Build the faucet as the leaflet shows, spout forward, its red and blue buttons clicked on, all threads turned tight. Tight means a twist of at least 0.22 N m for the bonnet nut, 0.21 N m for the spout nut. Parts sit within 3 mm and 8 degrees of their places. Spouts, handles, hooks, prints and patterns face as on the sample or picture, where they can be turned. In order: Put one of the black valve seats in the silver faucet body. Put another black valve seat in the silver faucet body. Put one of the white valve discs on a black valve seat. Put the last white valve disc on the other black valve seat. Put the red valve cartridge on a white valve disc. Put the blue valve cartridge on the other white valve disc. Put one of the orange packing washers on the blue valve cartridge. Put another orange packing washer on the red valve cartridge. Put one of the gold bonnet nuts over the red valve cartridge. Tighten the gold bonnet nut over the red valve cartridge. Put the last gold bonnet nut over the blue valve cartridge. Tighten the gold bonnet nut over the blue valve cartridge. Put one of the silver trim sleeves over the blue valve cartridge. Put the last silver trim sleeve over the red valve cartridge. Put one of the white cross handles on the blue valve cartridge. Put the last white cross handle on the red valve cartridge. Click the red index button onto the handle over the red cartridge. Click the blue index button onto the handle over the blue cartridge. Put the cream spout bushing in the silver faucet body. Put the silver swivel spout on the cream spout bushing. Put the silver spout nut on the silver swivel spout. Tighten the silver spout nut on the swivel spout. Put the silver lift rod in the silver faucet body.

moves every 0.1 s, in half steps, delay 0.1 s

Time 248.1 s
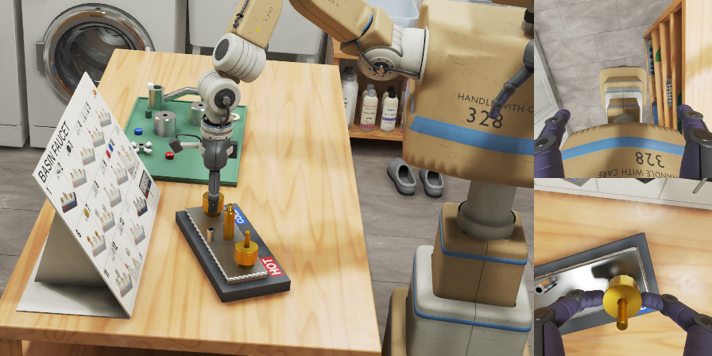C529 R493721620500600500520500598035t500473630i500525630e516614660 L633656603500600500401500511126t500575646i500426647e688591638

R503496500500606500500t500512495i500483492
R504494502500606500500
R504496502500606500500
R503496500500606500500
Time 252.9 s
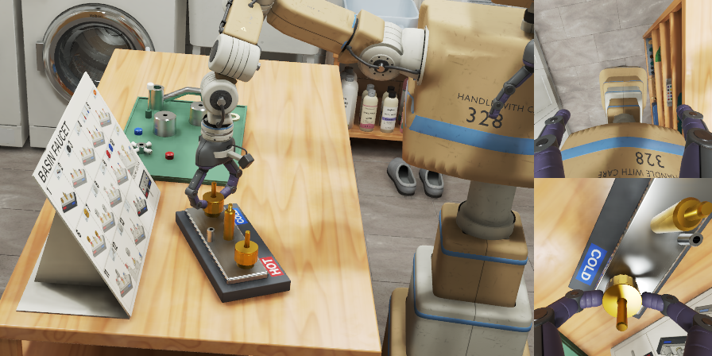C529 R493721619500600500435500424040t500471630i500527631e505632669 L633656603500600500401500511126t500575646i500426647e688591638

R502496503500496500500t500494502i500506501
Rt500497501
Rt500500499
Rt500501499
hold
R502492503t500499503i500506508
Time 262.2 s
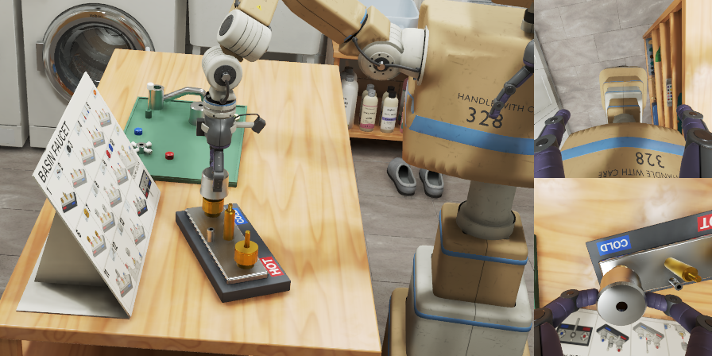C529 R494709619500600500512500401046t500466632i500530631e513616667 L633656603500600500401500511126t500575646i500426647e688591638

hold
R502500503
R501504504
R501506504
R502506503
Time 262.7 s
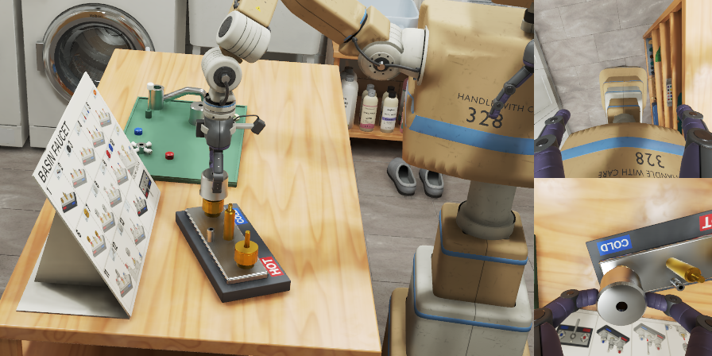C529 R493711619500600500512500401046t500466632i500530631e513617667 L633656603500600500401500511126t500575646i500426647e688591638

R504506502
R503506500
R501506502
R502508503
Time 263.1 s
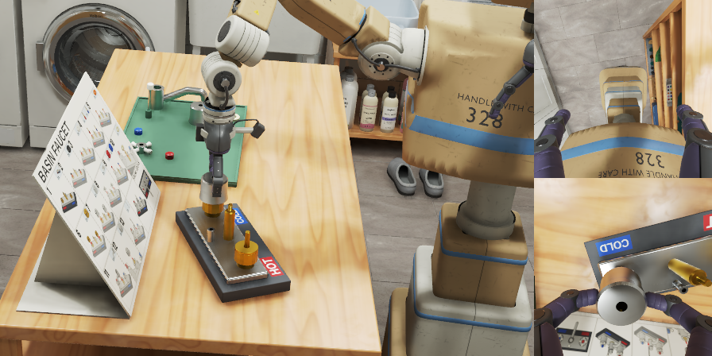C529 R493713619500600500512500401046t500466632i500530631e512618667 L633656603500600500401500511126t500575646i500426647e688591638

R502508503
R504506502
R503506500
R501506502
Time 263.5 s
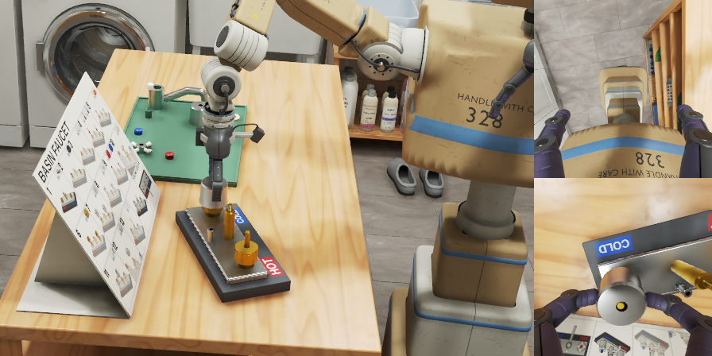C529 R494716619500600500512500401046t500466632i500529631e511620666 L633656603500600500401500511126t500575646i500426647e688591638

R501506502
R502508503
R504508502
R504508502
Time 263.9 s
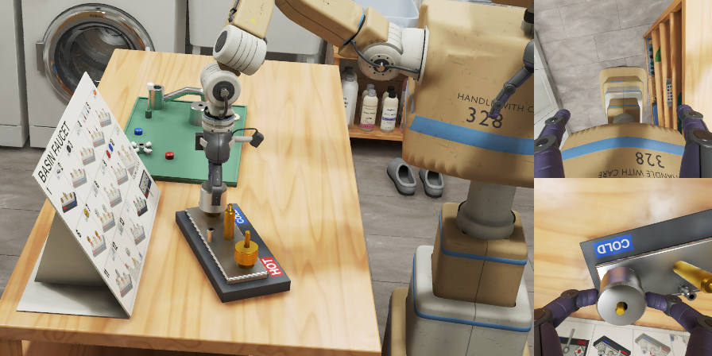C529 R494718619500600500512500401046t500466632i500530631e510621666 L633656603500600500401500511126t500575646i500426647e688591638

R502506503
R501506502
R501506502
R504506502
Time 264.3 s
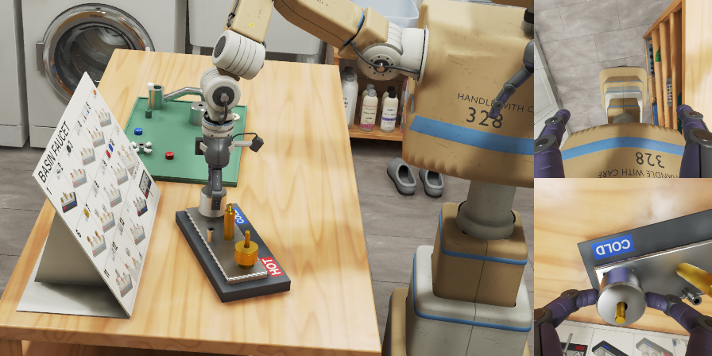C529 R493720619500600500512500401046t500466632i500530631e510622666 L633656603500600500401500511126t500575646i500426647e688591638

R504508502
R502508503
R501506502
R501504502
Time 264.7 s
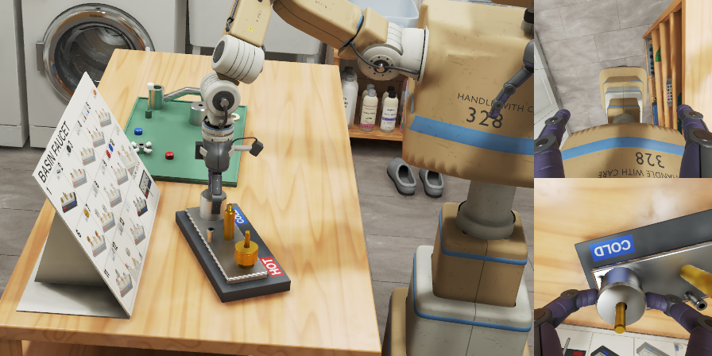C529 R494722619500600500512500401046t500466632i500529630e509623665 L633656603500600500401500511126t500575646i500426647e688591638

R501494502
Ri500488498
hold
hold
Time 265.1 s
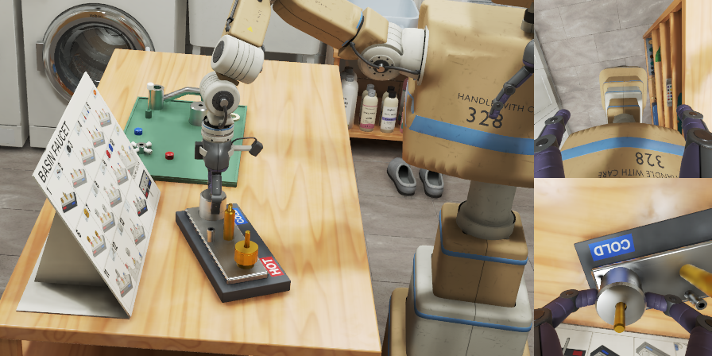C529 R493722619500600500512500401047t500466632i500529631e509623665 L633656603500600500401500511126t500575646i500426647e688591638

hold
hold
R504498502500498500500t500506498i500492498
R504498502500496500500t500501500i500498500
R502498503500494500500t500498502i500501500
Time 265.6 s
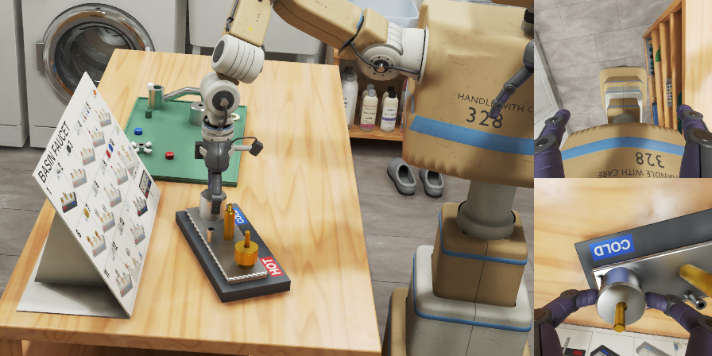C529 R494722619500600500513500401047t500466632i500530631e509623665 L633656603500600500401500511126t500575646i500426647e688591638

Rt500496506i500504502
R501496502500496500500t500494508i500510509
R501496502500496500500t500494508i500510510
R504496502t500499502i500505507
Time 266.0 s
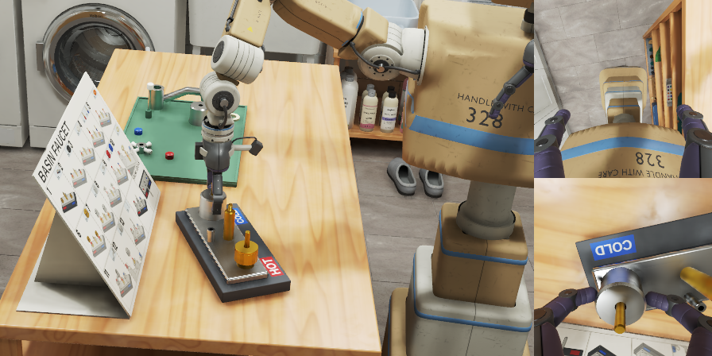C529 R493722619500600500517500401060t500460639i500537636e509623665 L633656603500600500401500511126t500575646i500426647e688591638

Ri500500502
Rt500502498
hold
R501496502
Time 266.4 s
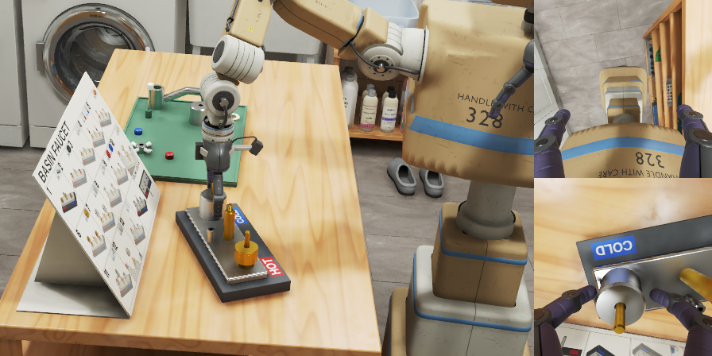C529 R494722619500600500517500401062t500461640i500539641e509623665 L633656603500600500401500511126t500575646i500426647e688591638

hold
R502486503
R502466503
R503440508500498500500
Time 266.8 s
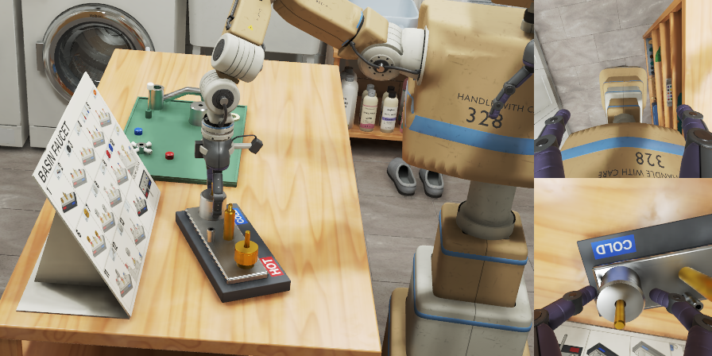C529 R493717619500600500517500401062t500461640i500539640e510621666 L633656603500600500401500511126t500575646i500426647e688591638

R502418516500496500500
R499418538501494502500
R493434570501490502500
R490464593500484500500
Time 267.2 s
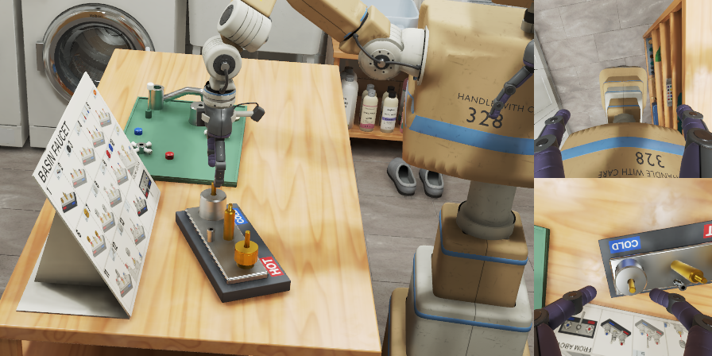C529 R493703627499600500522500402062t500461640i500539640e514614676 L633656603500600500401500511126t500575646i500426647e688591638

R490490606502482499500e516490578
R488506610502482499500e518494574
R489510608503482500500
R489512608501482502500
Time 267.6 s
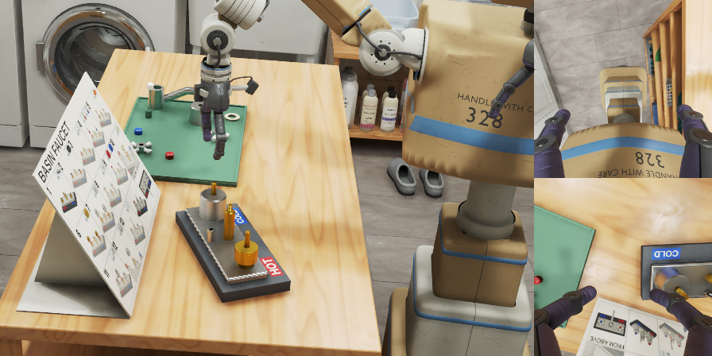C529 R489704652500600499536499407062t500461640i500539640e519612694 L633656603500600500401500511126t500575646i500426647e688591638

R491512610501482502500
R489510608503484500500
R488510607503484500500
R488510607503482500500
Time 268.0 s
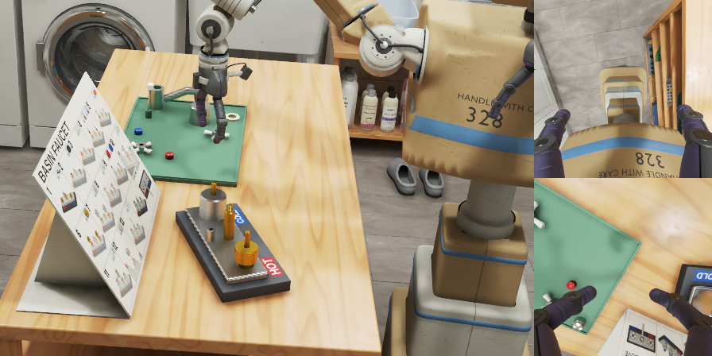C529 R486707675500600499548499412062t500461640i500539640e525612707 L633656603500600500401500511126t500575646i500426647e688591638

R490510606501482502500
R489510608501482502500
R488510607501482502500
R488510607503482500500
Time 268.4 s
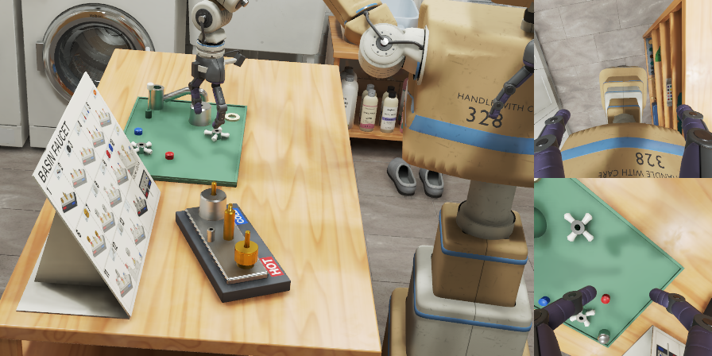C529 R484710696500600499558500418062t500461640i500539640e531613715 L633656603500600500401500511126t500575646i500426647e688591638

R489510608502482499500
R489512608500482500500
R490512606501482502500
R488512604501484502500
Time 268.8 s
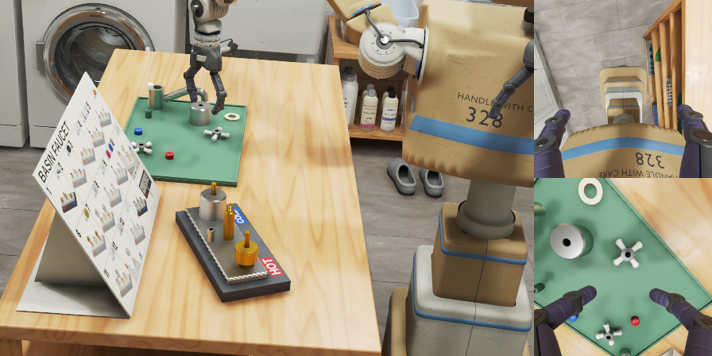C529 R481713719500600499568499427062t500461640i500539640e532615719 L633656603500600500401500511126t500575646i500426647e688591638

R489514598501484502500
R491522584503486500500
R494528555503490500500
R498524527
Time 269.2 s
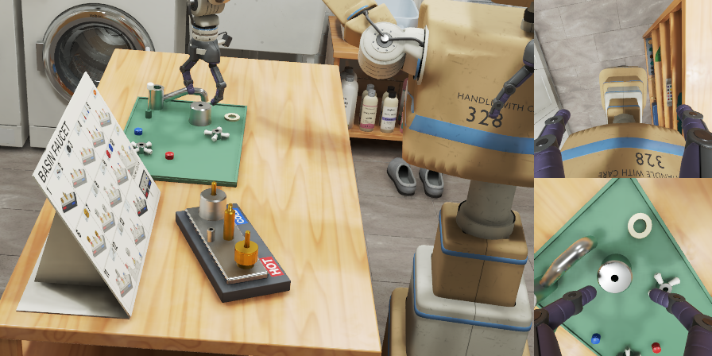C529 R478719737501600499575499434062t500461640i500539640e529621721 L633656603500600500401500511126t500575646i500426647e688591638

hold
R503500500501500502500
hold
hold
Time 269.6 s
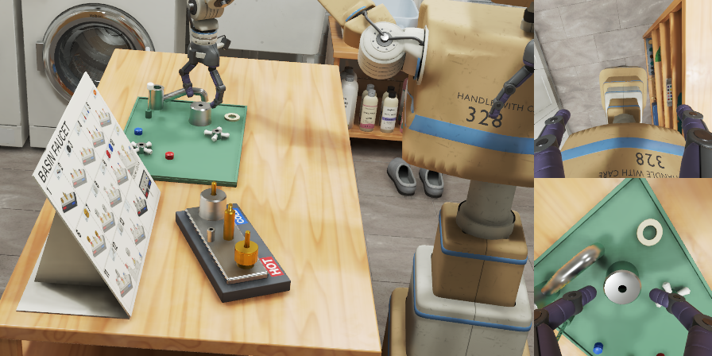C529 R478720737500600500575500434062t500461640i500539640e528622721 L633656603500600500401500511126t500575646i500426647e688591638

R502508499
R503518500
R503526500
R501530502
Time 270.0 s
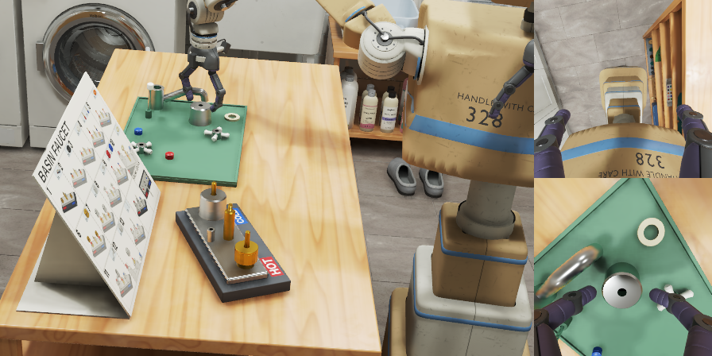C529 R478724737500600500575500434062t500461640i500539640e528625722 L633656603500600500401500511126t500575646i500426647e688591638

R500526500
R502518499
R503506500
hold
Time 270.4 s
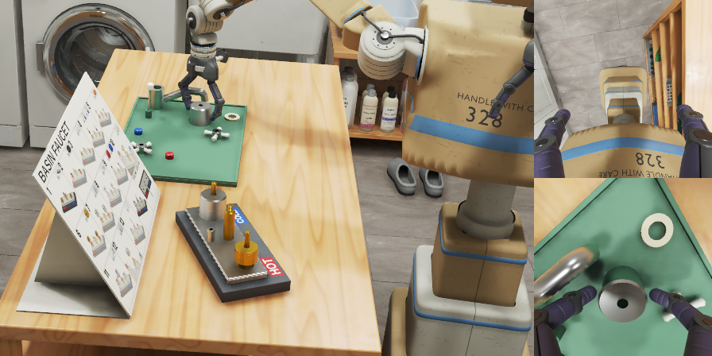C529 R478729737500600500575500434062t500461640i500539640e526628723 L633656603500600500401500511126t500575646i500426647e688591638

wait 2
Rt500504495i500495493
Rt500504494
Ri500496494
Rt500501497i500496495
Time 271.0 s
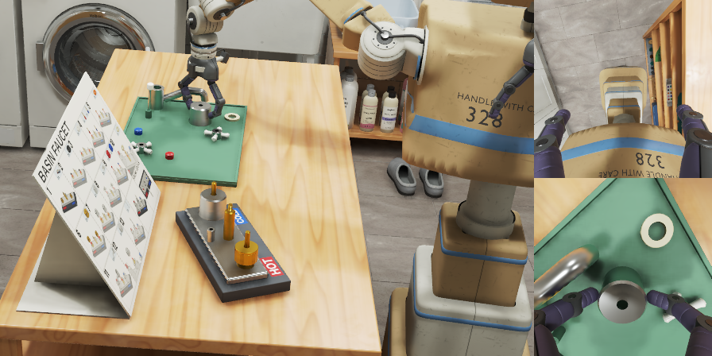C529 R478729737500600500575500434053t500465634i500534634e526628723 L633656603500600500401500511126t500575646i500426647e688591638

Ri500496497
Rt500502498i500496498
Rt500502502i500499500
Rt500504504i500494499
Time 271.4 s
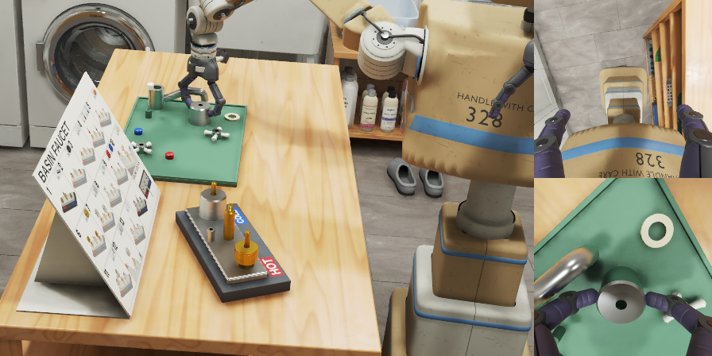C529 R478729737500600500575500434050t500465634i500531632e526628723 L633656603500600500401500511126t500575646i500426647e688591638

Rt500507502i500489497
Rt500508500i500488496
Rt500509497i500486494
Rt500511492i500486495
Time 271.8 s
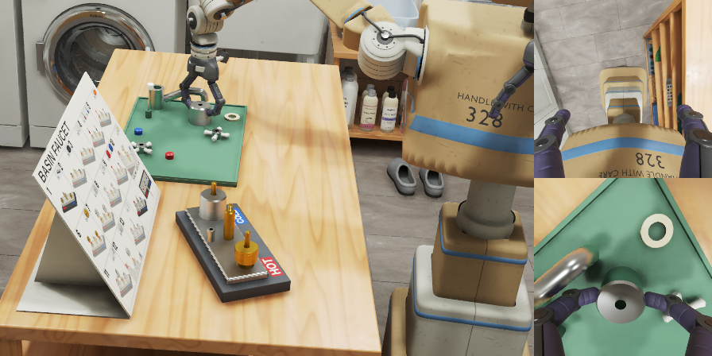C529 R478728737500600500575500434047t500466636i500529630e527628723 L633656603500600500401500511126t500575646i500426647e688591638

hold
Ri500487496
Rt500510495
R503486498
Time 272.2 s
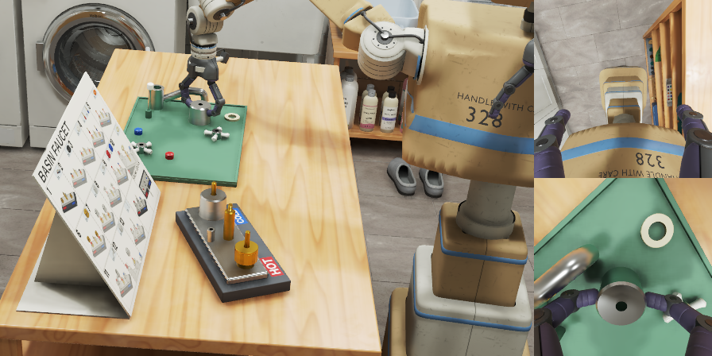C529 R478729737500600500575500434046t500466632i500530631e526628723 L633656603500600500401500511126t500575646i500426647e688591638

R504468489
R509458466
R515460431
R517468407
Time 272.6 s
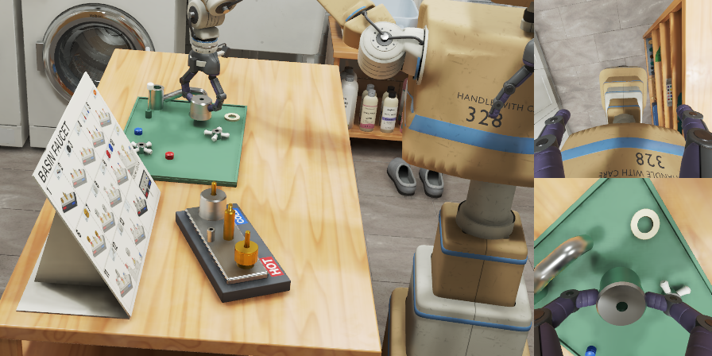C529 R480721727500600500575500434046t500467632i500530631e529621721 L633656603500600500401500511126t500575646i500426647e688591638

R517472397
R520474394
R522474393
R522474393
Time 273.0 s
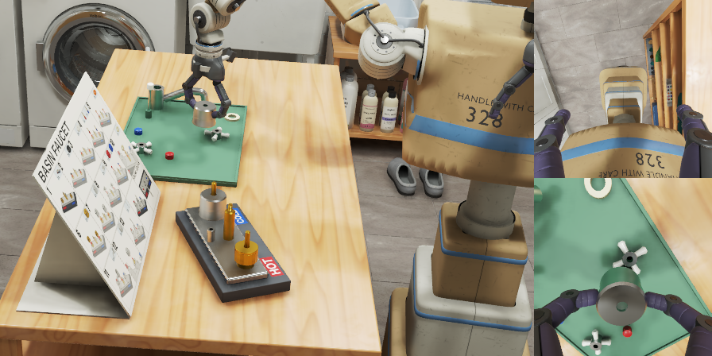C529 R484716704500600501575501434046t500467632i500530631e531615717 L633656603500600500401500511126t500575646i500426647e688591638

R522476393
R522476396
R522476396
R523476395
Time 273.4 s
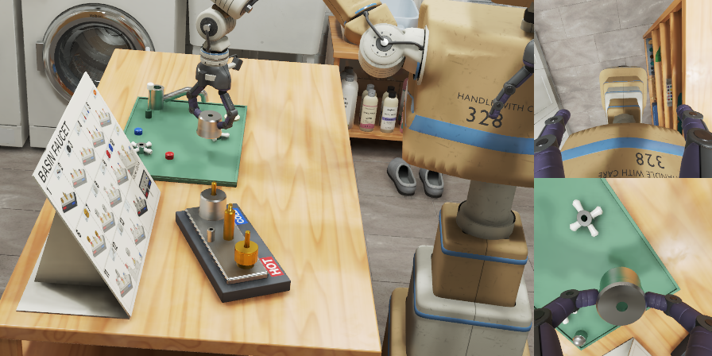C529 R488711681500600501575501434046t500467632i500530631e528612710 L633656603500600500401500511126t500575646i500426647e688591638

R522476396
R523474395e465512464
R523474395e463516461
R524474396
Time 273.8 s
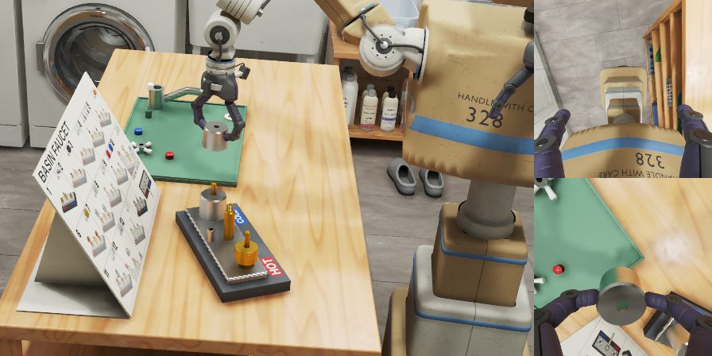C529 R493706658500600501575501434046t500467632i500530631e522612702 L633656603500600500401500511126t500575646i500426647e688591638

R524476396
R525474393
R524474396
R524476396
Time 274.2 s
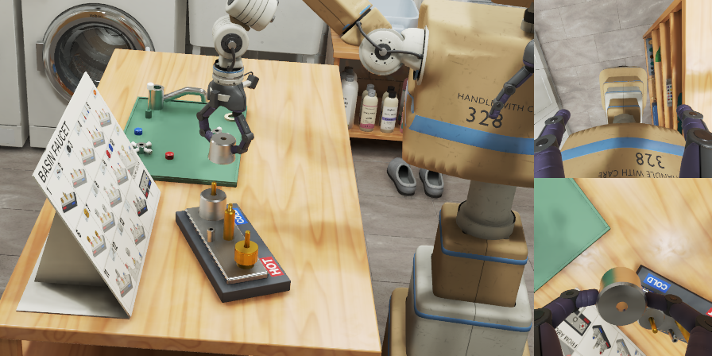C529 R497702638500600501575501434046t500467632i500530631e517612686 L633656603500600500401500511126t500575646i500426647e688591638

R524478396
R526482392
R526486395
R526490395
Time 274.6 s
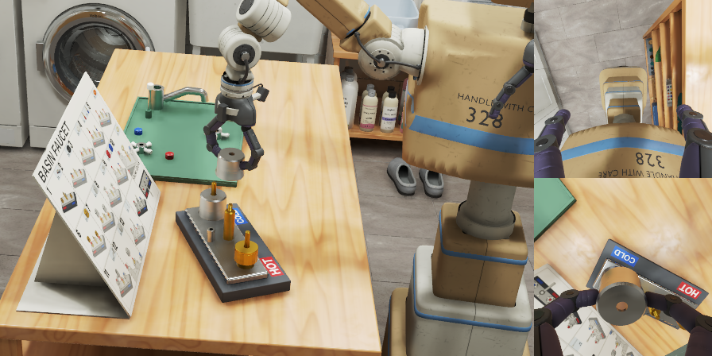C529 R503699612500600501575501434046t500467632i500530631e518610666 L633656603500600500401500511126t500575646i500426647e688591638

R528492394
R528494391e525516401
R528496391e522532400
R526508402e524538406
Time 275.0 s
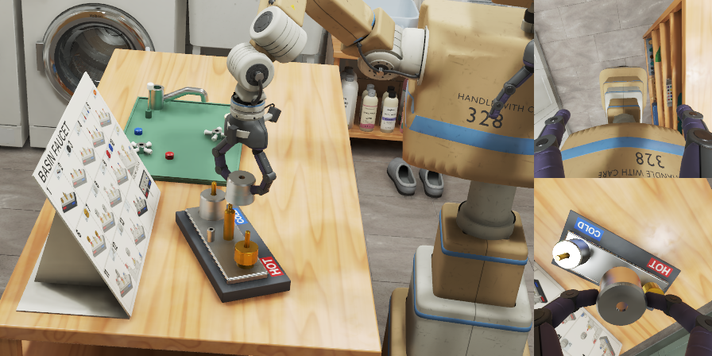C529 R508699592500600501575501434046t500467632i500530631e523613644 L633656603500600500401500511126t500575646i500426647e688591638

R524524412e530540414
R517538437
R508542471
R502532496
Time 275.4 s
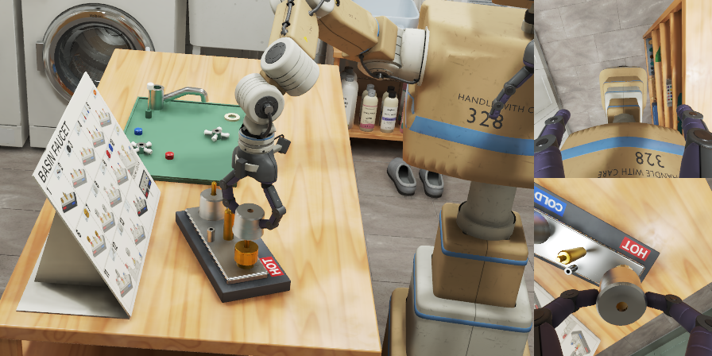C529 R512707578500600501575500434046t500467632i500530631e527621631 L633656603500600500401500512126t500575646i500426647e688591638

hold
hold
R503496500
hold
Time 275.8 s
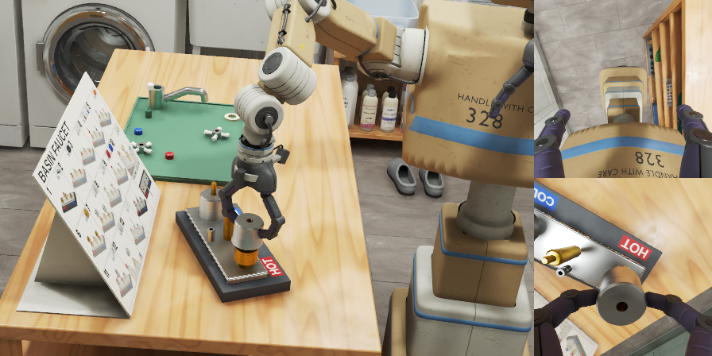C529 R512710578500600500575500434046t500467632i500530631e527622631 L633656603500600500401500511126t500575646i500426647e688591638

hold
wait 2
R502494506
hold
hold
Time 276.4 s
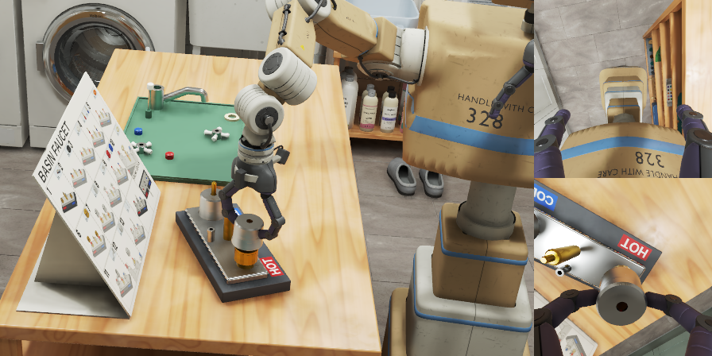C529 R511709578500600500575500434046t500467632i500530631e526622632 L633656603500600500401500511126t500575646i500426647e688591638

hold
R501496502
R501498502
R501502502
R501504502
R501506502
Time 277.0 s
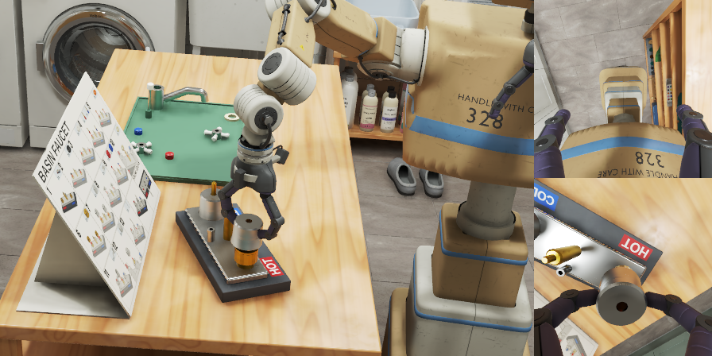C529 R511710578500600500575500434046t500467632i500530631e526622631 L633656603500600500401500511126t500575646i500426647e688591638

R502508503
R502506503
R504506502
R504508502
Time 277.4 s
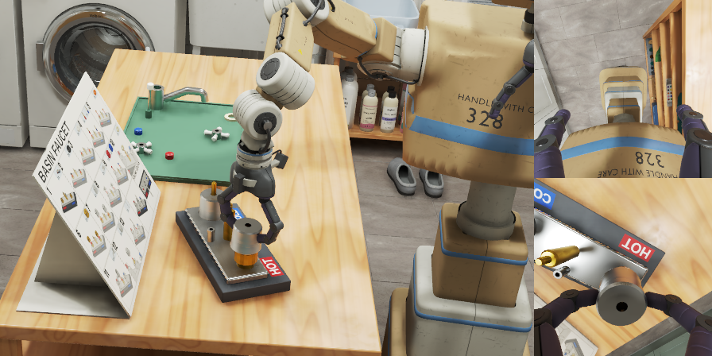C529 R511712578500600500575500434046t500466631i500529630e526623631 L633656603500600500401500511126t500575646i500426647e688591638

R501494502
R501492502
hold
hold
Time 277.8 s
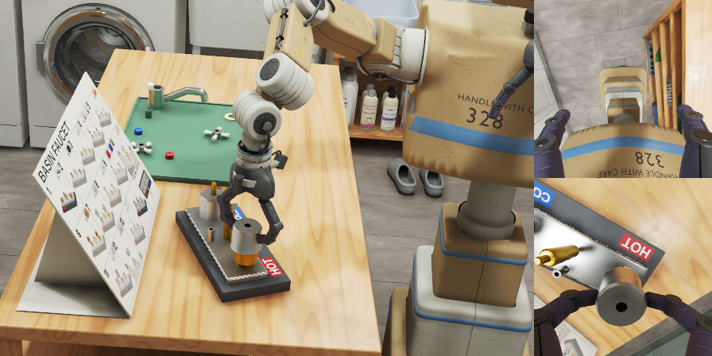C529 R511712578500600500575500434046t500466631i500529631e526623631 L633656603500600500401500511126t500575646i500426647e688591638

hold
hold
R504490502
R504486502
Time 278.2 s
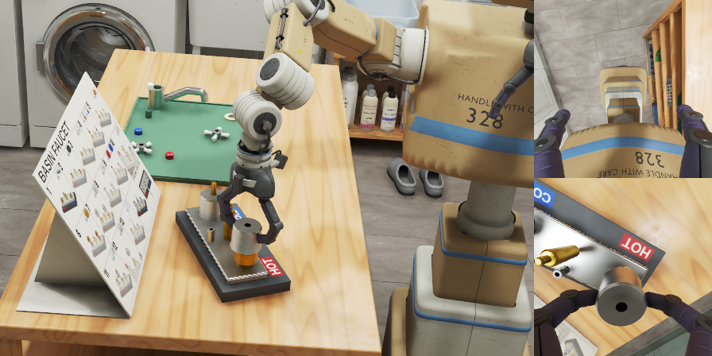C529 R511711578500600500575500434046t500466631i500529631e526623631 L633656603500600500401500511126t500575646i500426647e688591638

R504488502
hold
R502496503
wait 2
R502498503
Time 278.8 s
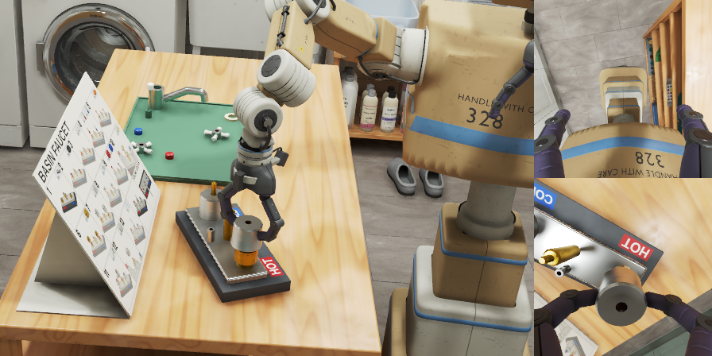C529 R511711578500600500575500434046t500466631i500529631e526622631 L633656603500600500401500511126t500575646i500426647e688591638

R501502502
R503504500
R504506502
R504506502
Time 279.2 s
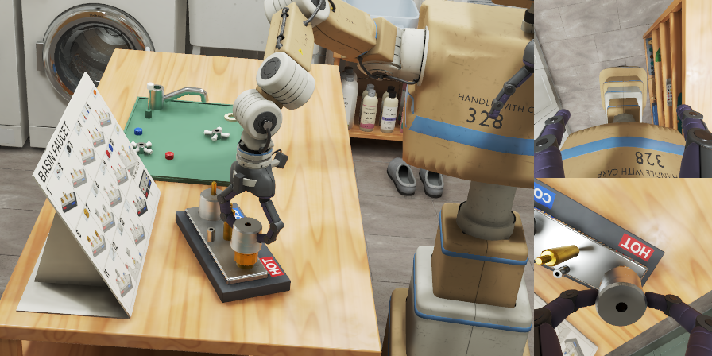C529 R511713578500600500575500434046t500466631i500529631e526623631 L633656603500600500401500511126t500575646i500426647e688591638

R502508503
R502508503
R502508503
R502506503
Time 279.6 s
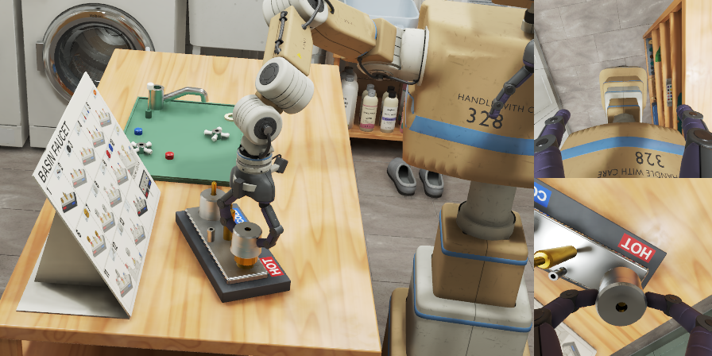C529 R511715578500600500575500434046t500466631i500529631e525624631 L633656603500600500401500511126t500575646i500426647e688591638

R502506503
R502508503
R501508502
R503506500
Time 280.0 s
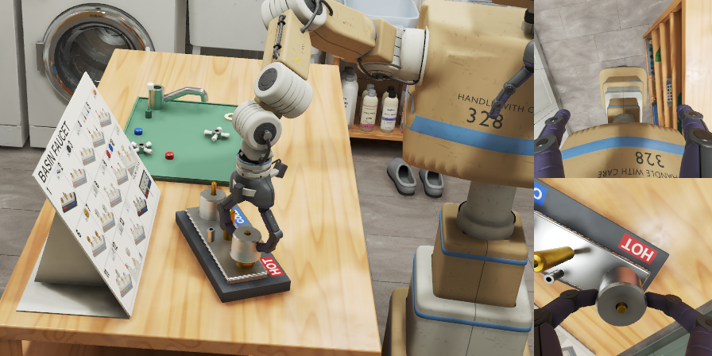C529 R511717578500600500575500434046t500466631i500529631e525626630 L633656603500600500401500511126t500575646i500426647e688591638

R504506502
R502508503
R502508503
R502506503
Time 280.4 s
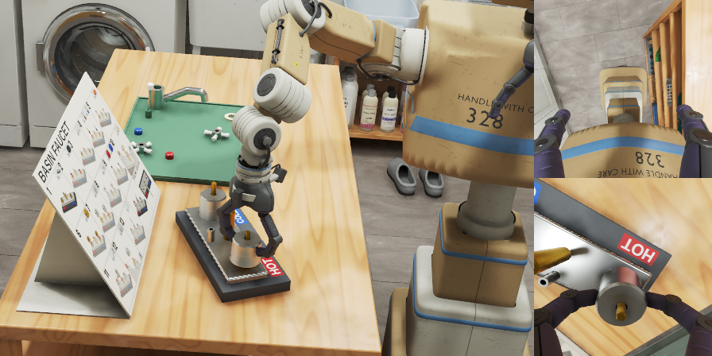C529 R511720578500600500575500434046t500466631i500529631e524627630 L633656603500600500401500511126t500575646i500426647e688591638

R502506503
R501508502
R503508500
R504506502
